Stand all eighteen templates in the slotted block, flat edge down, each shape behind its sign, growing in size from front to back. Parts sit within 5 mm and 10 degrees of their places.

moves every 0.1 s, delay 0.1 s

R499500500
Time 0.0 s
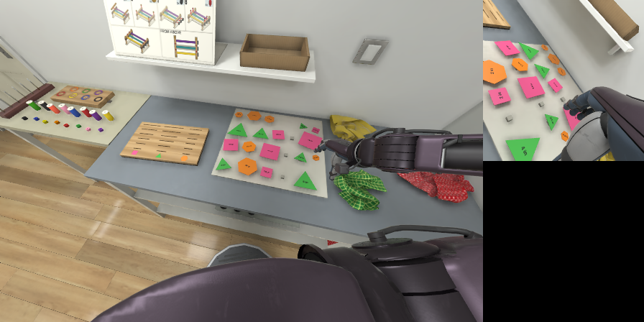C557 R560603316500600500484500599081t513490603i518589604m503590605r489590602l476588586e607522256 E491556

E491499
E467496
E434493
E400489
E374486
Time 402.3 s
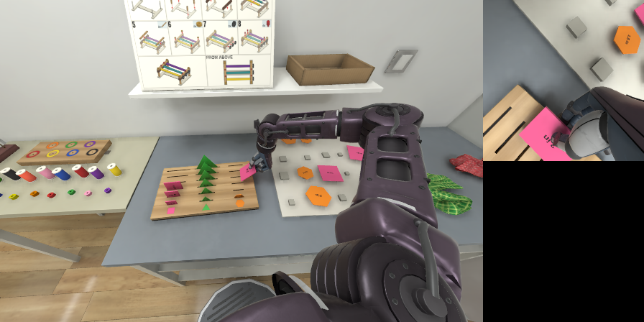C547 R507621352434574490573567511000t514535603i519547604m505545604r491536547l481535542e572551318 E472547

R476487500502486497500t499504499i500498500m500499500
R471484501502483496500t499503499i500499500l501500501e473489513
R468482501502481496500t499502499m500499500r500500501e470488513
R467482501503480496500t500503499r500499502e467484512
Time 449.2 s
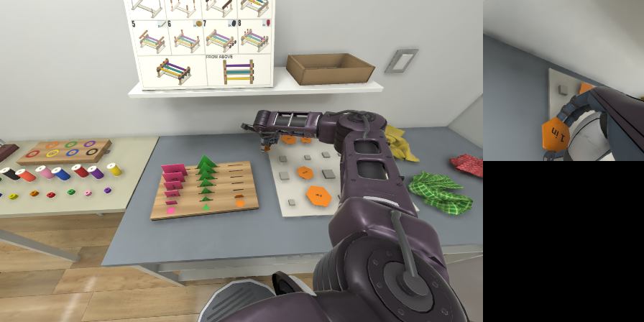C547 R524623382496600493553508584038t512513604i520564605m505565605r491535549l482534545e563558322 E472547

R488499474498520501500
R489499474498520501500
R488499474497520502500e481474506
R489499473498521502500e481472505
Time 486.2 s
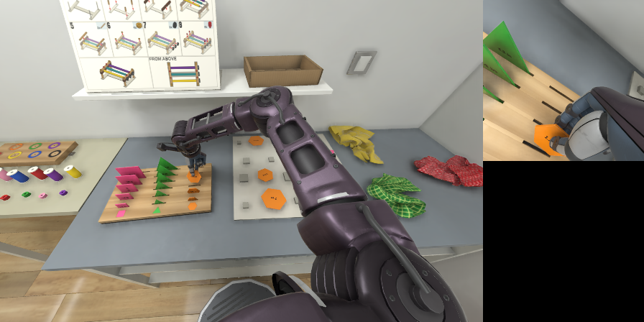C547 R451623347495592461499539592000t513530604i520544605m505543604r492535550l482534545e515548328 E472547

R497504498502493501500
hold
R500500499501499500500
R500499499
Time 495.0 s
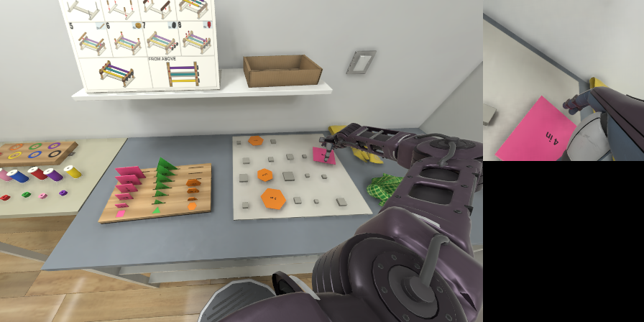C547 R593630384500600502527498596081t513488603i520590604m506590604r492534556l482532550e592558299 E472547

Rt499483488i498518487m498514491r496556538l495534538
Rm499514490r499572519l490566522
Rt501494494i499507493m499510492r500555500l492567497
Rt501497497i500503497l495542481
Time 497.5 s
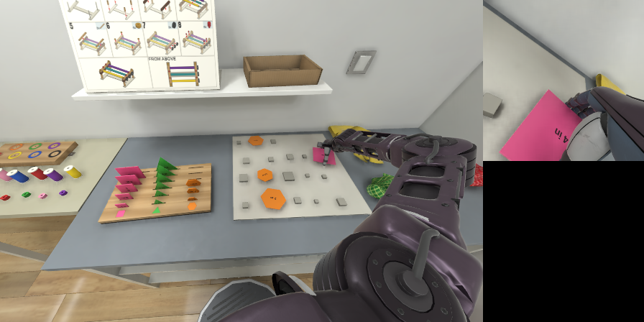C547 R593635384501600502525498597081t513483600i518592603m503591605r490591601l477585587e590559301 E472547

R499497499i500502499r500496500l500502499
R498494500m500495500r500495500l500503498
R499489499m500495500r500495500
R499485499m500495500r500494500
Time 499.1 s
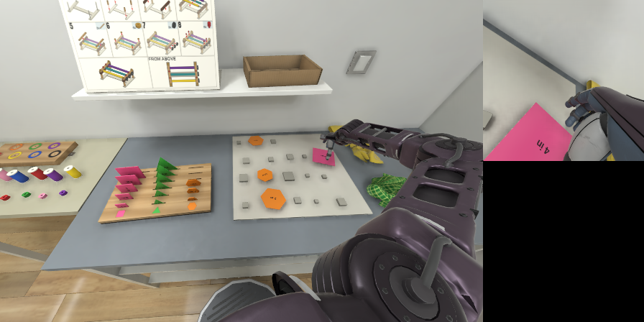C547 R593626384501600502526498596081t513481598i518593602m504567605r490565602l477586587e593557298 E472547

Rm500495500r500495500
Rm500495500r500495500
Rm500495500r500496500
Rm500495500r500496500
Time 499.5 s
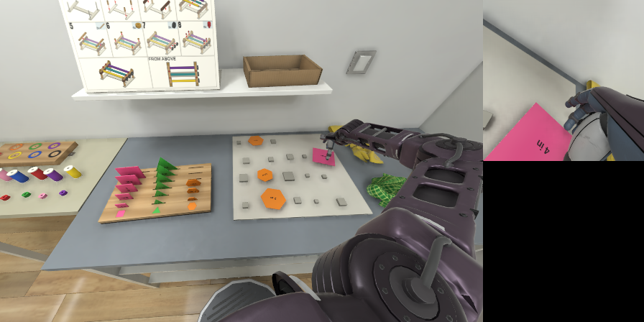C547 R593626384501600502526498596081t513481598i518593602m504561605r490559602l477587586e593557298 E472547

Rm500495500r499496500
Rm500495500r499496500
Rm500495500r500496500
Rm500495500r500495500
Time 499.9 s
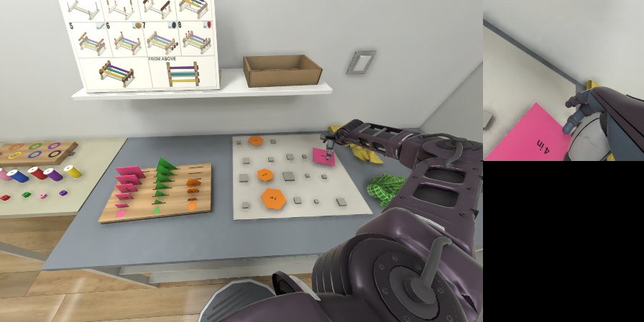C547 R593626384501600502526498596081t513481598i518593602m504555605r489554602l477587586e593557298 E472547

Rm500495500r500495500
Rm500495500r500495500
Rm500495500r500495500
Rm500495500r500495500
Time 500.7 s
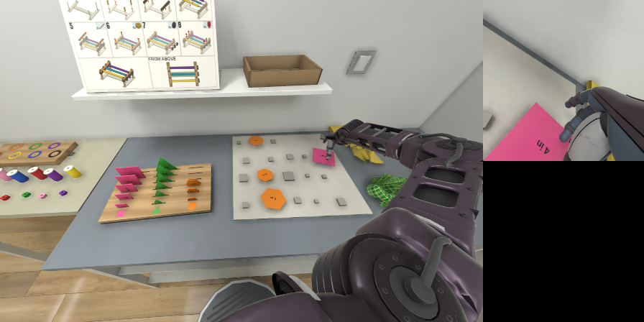C547 R593626384501600502526498596074t513481599i518592603m504544605r489547603l477586587e593557298 E472547

Rt500504503i500496502r501493499l500495503
Rt500504502i500497501r500493499l500495502
Rt500506503i500497501r500492499l500495502
Rt500506502i500495500l500498501
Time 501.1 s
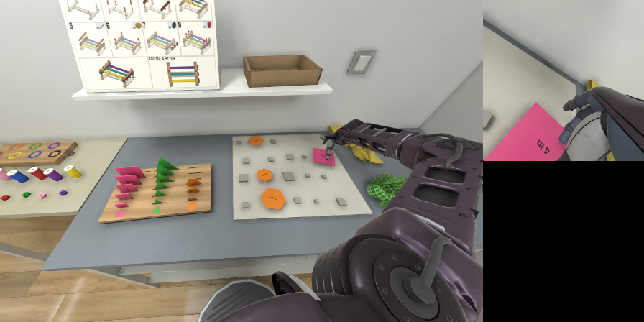C547 R593626384501600502526498596064t513488602i517587605m504542605r489547602l477579590e593557298 E472547

Rt500506502i500494500l500491501
Rt500509501
Ri500495500
Ri500494500l500495500
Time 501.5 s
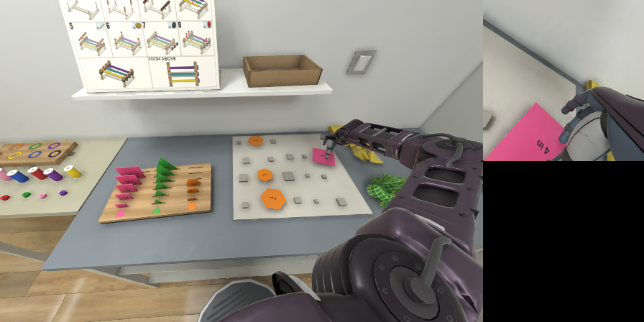C547 R593626384501600502526498596052t513497605i517580605m504542605r489543602l477570592e593557298 E472547

Rt500503500l500494500
Rt500504500i500495500l500494500
Rt500505500i500495500l500494500
Ri500495500l500494500
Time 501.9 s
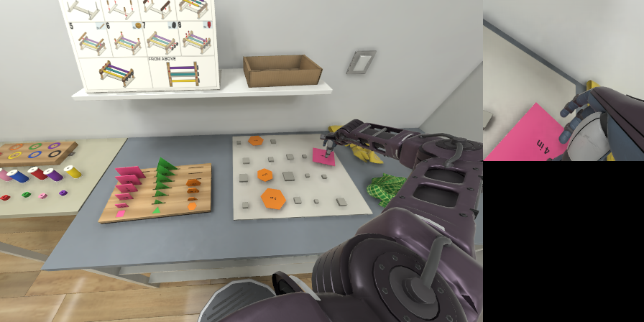C547 R593626384501600502526498596043t513502605i517574605m504542605r489543602l477564591e593557298 E472547

Rt500505500i500495500l500494500
Rt500506500i500495500l500495500
Rt500507500i500495500l500495500
Rt500508500i500495500l500495500
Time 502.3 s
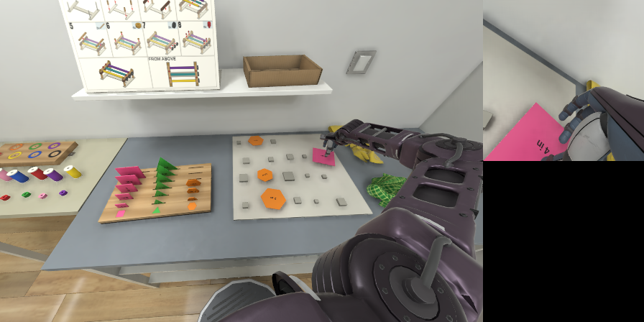C547 R593626384501600502526498596034t513508605i517567605m504542605r489542602l476557592e593557298 E472547

Rt500508500i500495500l501495500
Rt500508500i500495500l501495500
Rt500508500i500495500l500495500
Rt500508500i500495500l500495500
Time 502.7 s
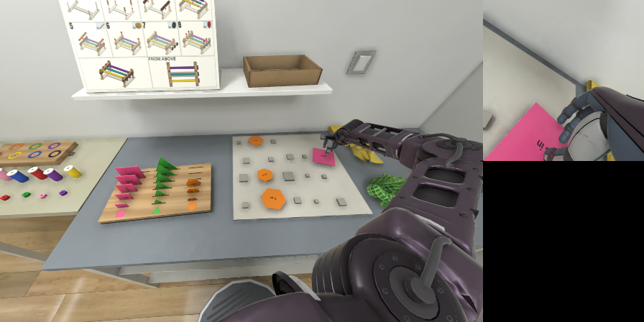C547 R593626384501600502526498596022t513517605i517561605m504542605r489542602l477551592e593557298 E472547

Rt500507500i500495500l500495500
Rt500507500i500495500l500495500
Rt500507500i500495500
Rt500507500i500495500
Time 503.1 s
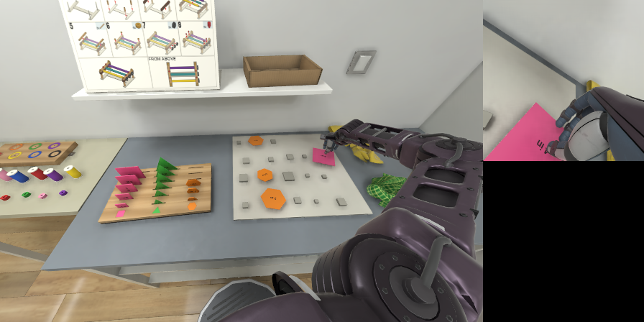C547 R593626384501600502526498596010t513526605i517555605m504542605r489542602l476545592e593557298 E472547

Rt500490500i500508500m500517500r500517500l500517500
Rt500476500i500521500m500529501r500530500l500524502
Rt500465499i500532500m500540500r500537501l500536497
Rt500464495i500536494m500540496r501537496l498535489
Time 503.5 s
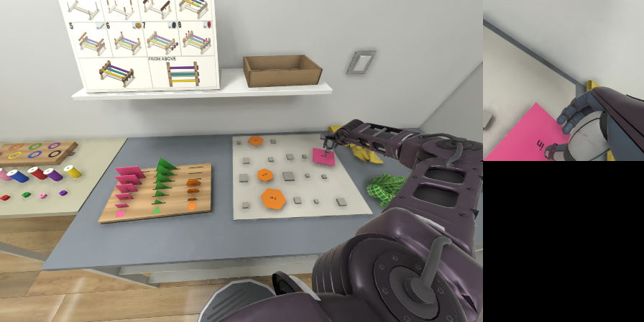C547 R593626384501600502526498596037t513514605i517567606m503562607r489563603l476563594e593557298 E472547

Rt499473493i500525492m500532492r501529493l501526488
Rt498483493i500513493r500519493
Rt500491495i501508495r500510496l502507495
Ri500504498l501504497
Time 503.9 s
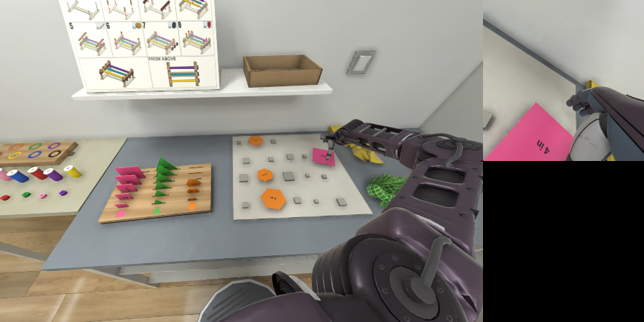C547 R593626384501600502526498596081t512482599i517597600m503599600r490598597l476593582e593557298 E472547

Rt501498499i500502499r500502499l500504497
hold
hold
R497508495501502500500
R495517492501504500500
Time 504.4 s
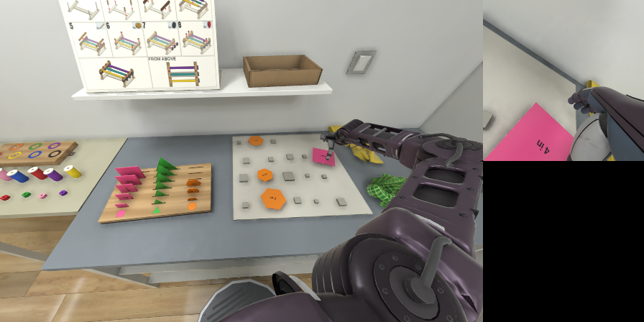C547 R593626384500600502527498596081t513479597i518600598m503600599r490601596l476597579e593557298 E472547

R496520493501504500500
R498517497
R499512499
R499507499
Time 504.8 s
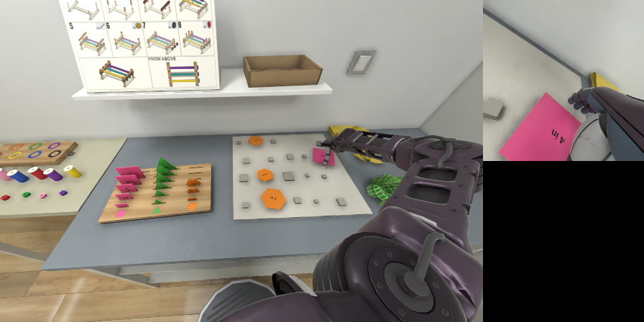C547 R592634382500600503531497595081t513479597i518600598m503600599r490601596l476597579e592558299 E472547

hold
R499500499
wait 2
Rt500508505i500494504m500490506r500490506l500495504
R499499500499500499500t500510506
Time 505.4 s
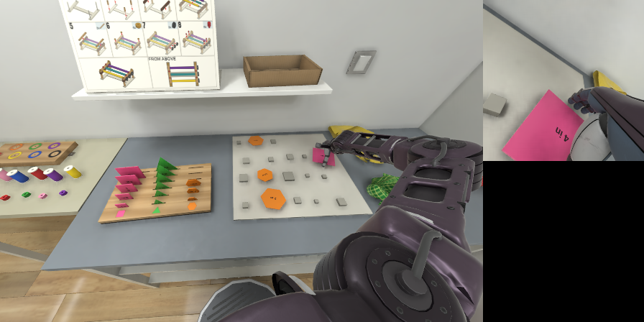C547 R592635382500600503530497595081t513479598i518600598m503600599r490601596l476597579e592559300 E472547

Rt500508504i500493504m500495503r500495503
Ri500494504m500497502r500497502l500496503
R499500499t500507502i500496501m500498500r500499500l500495503
Rt500513504i500494502m500496501
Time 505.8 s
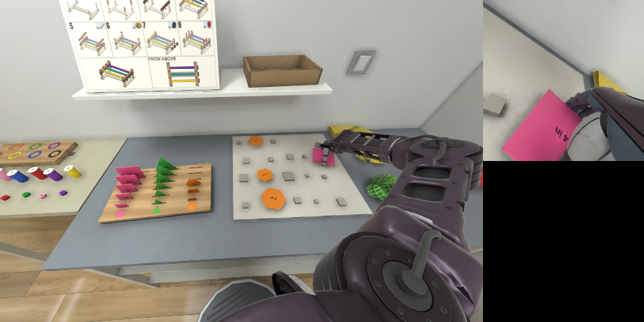C547 R592635382501600502530498595081t513486602i518594602m503593604r490593601l477589585e591559300 E472547

Rt500517504i500493502m500496500r500497501
Rr500498501
R500501499500500500500t500515504
Rt500514504
Rt500515504r500497501
R499500499
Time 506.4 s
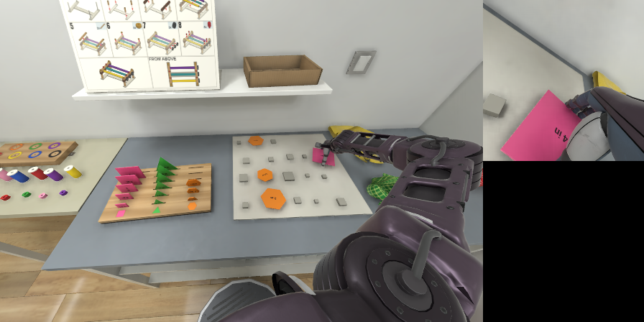C547 R592635382501600503530497595081t513486602i518592603m503592604r489592601l477586587e592559300 E472547

R499498499t499513504i500496501r500498501
R500494499t499512504i500497501m500497501
R500488499t499511503
R499482499t500508502i500499499m500499500
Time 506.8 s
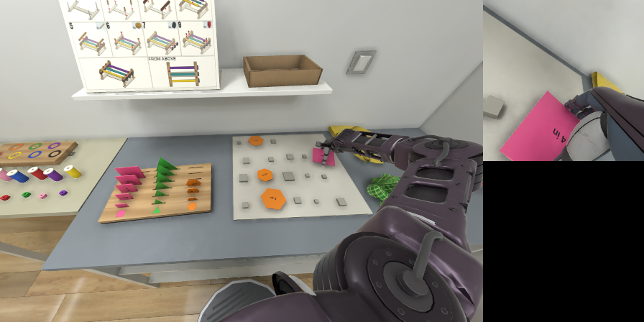C547 R592633382501600503530497595081t512490603i517590604m503592604r490591602l477586587e592559299 E472547

R499478499t501501500i500499500m500498501l500502499
R499481499t501493498i500503499m500500501
R499490499l500502499
Rt500495499
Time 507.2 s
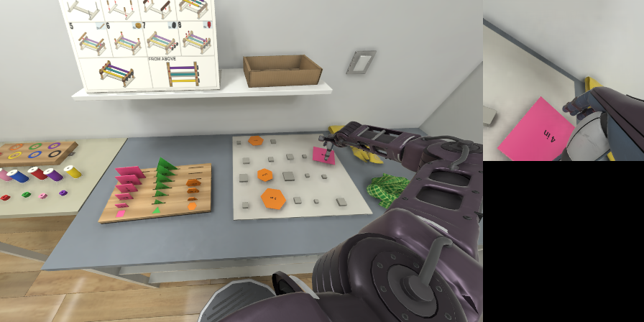C547 R592626382501600503530497595081t513493604i517586605m503590605r490590602l477588586e594557297 E472547

hold
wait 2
R499499499
Ri501501500r500489501l500497502
Ri502501500m501500500r500463494l502477506
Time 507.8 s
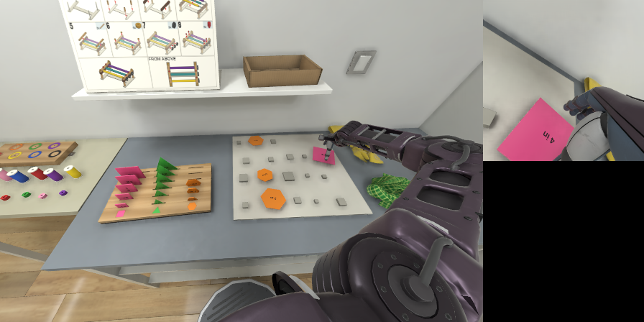C547 R592626382501600502530497595081t513489603i517588605m503590605r490590602l477588585e594557296 E472547

Rm502500500r502446471l505452495
Ri502500500r502457456l506448471
Ri501500500r502480463l504468462
hold
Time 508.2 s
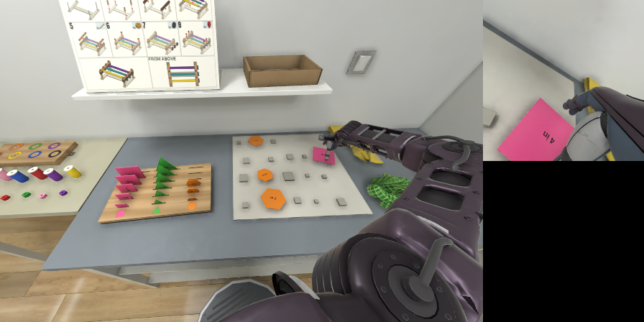C547 R592626382501600502530497595081t513489603i519589604m505590605r491536577l481541582e594557296 E472547

Rl500501488
Rr500500498l501500496
Rr500500498l500500498 B498497500
Rl500500498 B495489500
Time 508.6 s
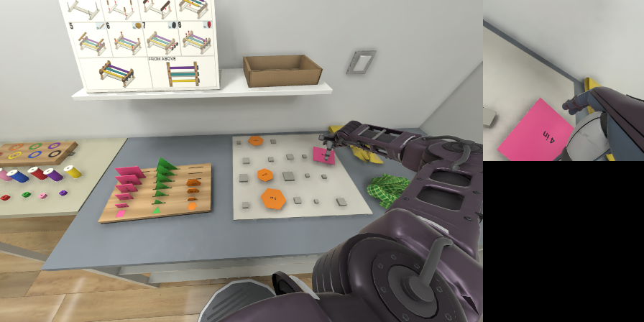C547 R592626382501600502530497595081t513489603i520588605m505590605r492533559l482532553e594557296 E472547

Rr500500498 B490478500
B485468500
Rl500500499 B481460500
Rr500501499 B478453500
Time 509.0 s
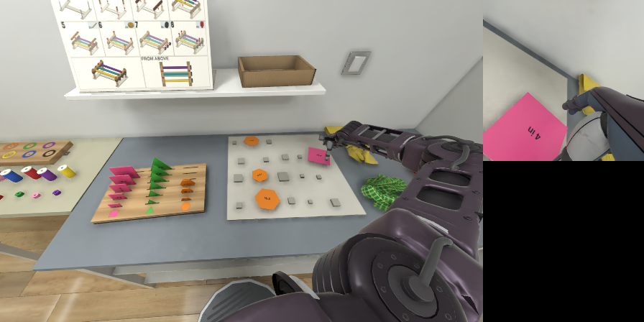C547 R593626382501600502531497595081t513489603i520588605m505590605r492533556l482532551e595557296 E472547

B476448500
B475445500
B475445500
B475447500
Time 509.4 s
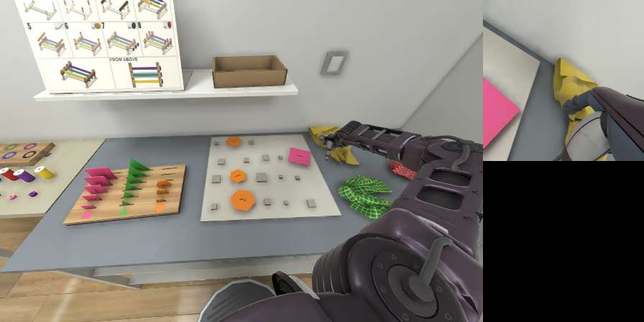C547 R593626382501600502530497595081t513489603i520588605m505590605r492534555l482532550e594557296 E472547

B476450500
B479456500
B483464500
B488473500
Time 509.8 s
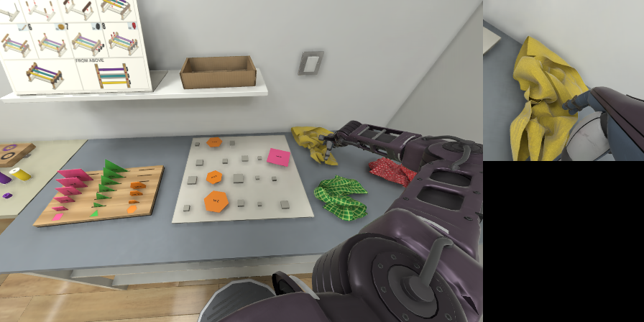C547 R592626382501600503530497595081t513489603i520588605m505590605r492534555l482532550e593557296 E472547

B492482500
hold
hold
hold
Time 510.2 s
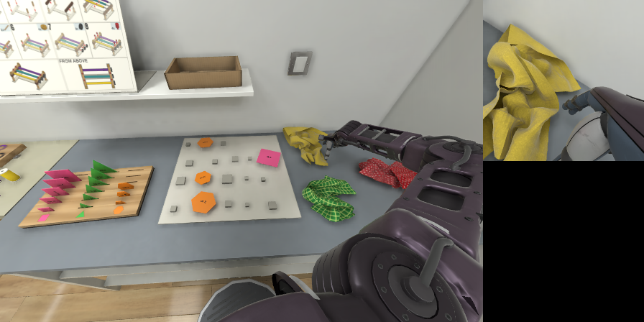C547 R592626382501600503530497595081t513489603i520588605m505590605r492534555l482532550e593557296 E472547

hold
hold
hold
hold
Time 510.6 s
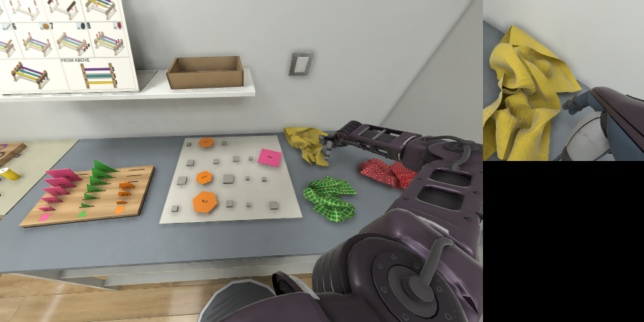C547 R592626382501600502530497595081t513489603i520588605m505590605r492534555l482532550e594557296 E472547

hold
R491498499t500505502i500497501m500495500
R482497500499500500500m500497500
R468496500498500501500t500504501m500496500
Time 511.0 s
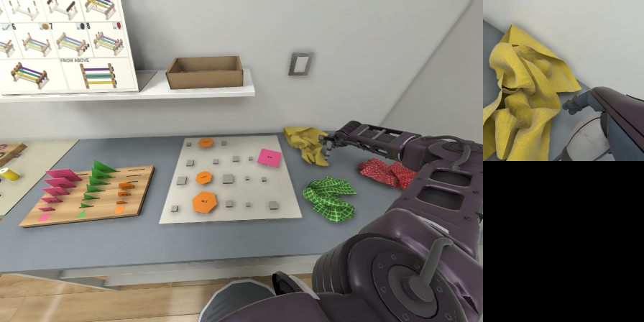C547 R592626382501600502530497595081t513490603i520587605m505589605r492534555l482532550e594557296 E472547

R456495501498500501500t500504501i500497500m500497500
R447495501497501501500t499500500i500500499m500498500
R442495501497501501500t500499500i500503499
R440497501497500501500
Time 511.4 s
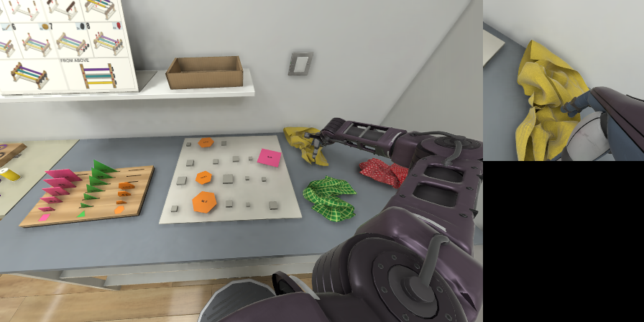C547 R576624382500600500531500595075t513495605i519582607m505584605r492534555l482532550e591557300 E472547

R438500500497500501500
R440503500496501501500
R441506501496501501500e469498528
R446510501497500501500
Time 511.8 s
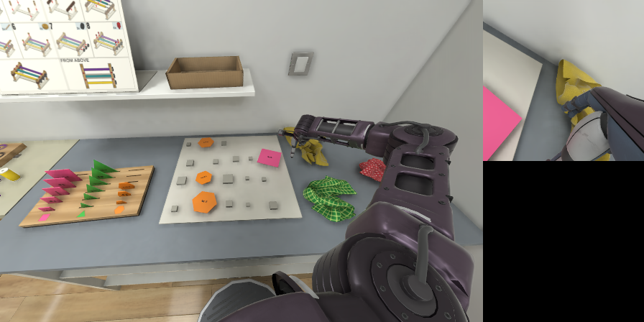C547 R552624382499600495532505595079t513493604i520585606m505584605r492534555l482532550e583557310 E472547

R453511500498500501500
R465511499498500501500
R477508500
R489505500
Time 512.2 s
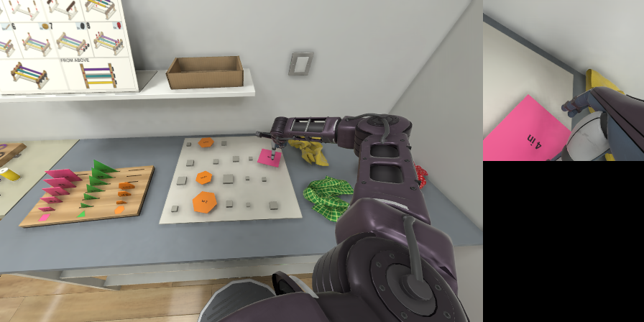C547 R534629383498600491532509594079t513493604i520585606m505584605r492534555l482532550e571557318 E472547

R496501499
hold
hold
hold
hold
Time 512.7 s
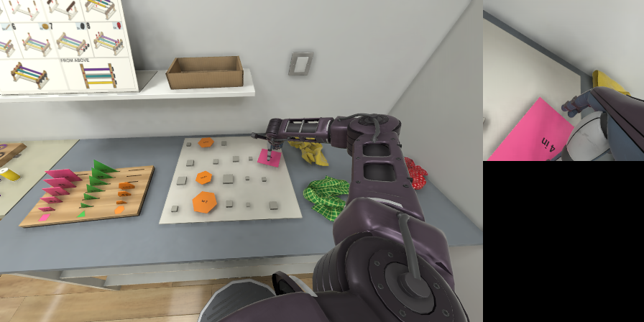C547 R531630383497600491532509594079t513493604i520585606m505584605r492534555l482532550e569558319 E472547

hold
R500499499
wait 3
R500503499
R500507499
R500508499
R500507499
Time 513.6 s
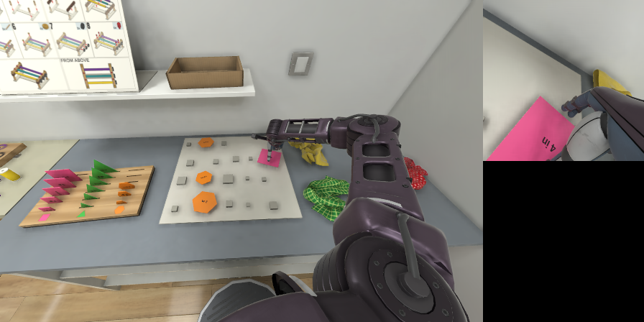C547 R531631383497600491532509594079t513493604i520585606m505584605r492534555l482532550e569559320 E472547

R499505499
R499504499
hold
hold
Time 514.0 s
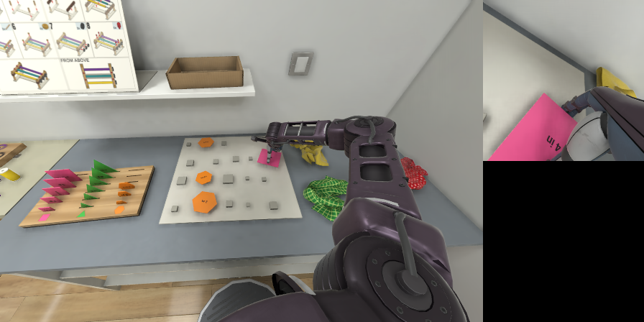C547 R531634383497600491532509594079t513493604i520585606m505584605r492534555l482532550e568560320 E472547

Rt500501500
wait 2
R500500499
R500501499t500508500i500496500m500494500
R500501499500500501500t500514500i500490500m500488500
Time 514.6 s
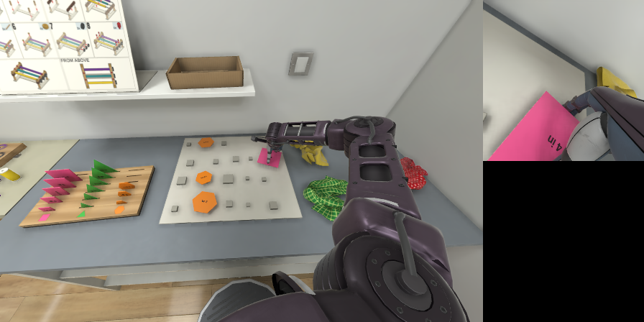C547 R531634383497600491532510594079t513493604i520586606m505584605r492534555l482532550e568560320 E472547

Ri500497500m500488500
Rt500504501i500503499m500501500
R500502499499500500500t500506502i500503500m500503500r500500498l500501499
Rt501513500i500494500m500496499l501500498
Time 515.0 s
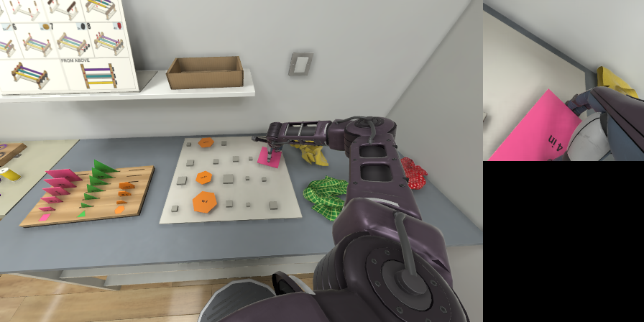C547 R531634383496599491532510594063t512502604i520582606m505574605r492534555l482532550e569560320 E472547

R499501500498500500500t501515499i500490500m500492499r500500497l501500498
Rt501516499i500492500m500492499l501500498
Rt502514499i500495500m500495500r500500498l501500498
Rt502517499i500493500m500494500r500500498l500500498
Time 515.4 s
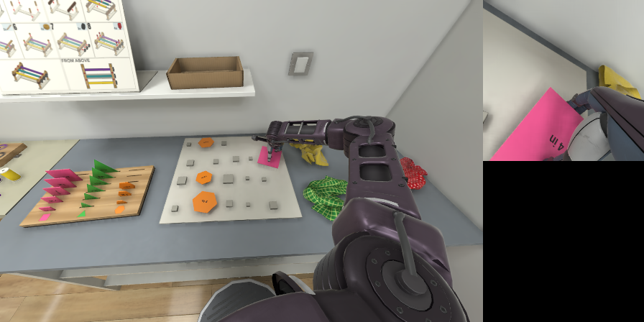C547 R531634383495599488532513594054t511506604i520576606m505570605r492534553l482533548e568560320 E472547

R499500500500500500500t502518499i500492500m500494500r500500498l500500498
Rt502519498i499492500m500494499r500500498l500500498
Rt503519498i499492500m500493499r500500498
Rt503518497i499492499m500493498r500500498l500501498
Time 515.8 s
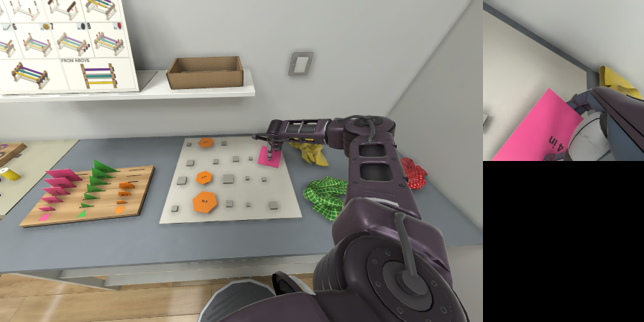C547 R531633383495599487531514594045t511512604i520572606m505566605r492534550l482533546e568559320 E472547

Rt503517497i500492499m500492499r500501498
Rt503515498
Rt503513498l500501499
R501505499500501499500r500501499
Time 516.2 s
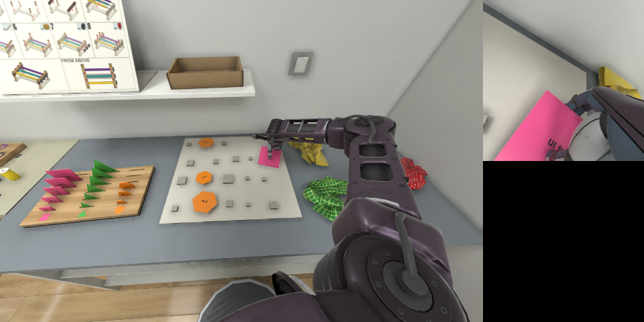C547 R531633383495599487531514594038t510516604i520567605m506565605r492534548l482534544e568559320 E472547

R501505500498501499500
R501505501497501500500
R501504501496500500500
R500504501496500501500
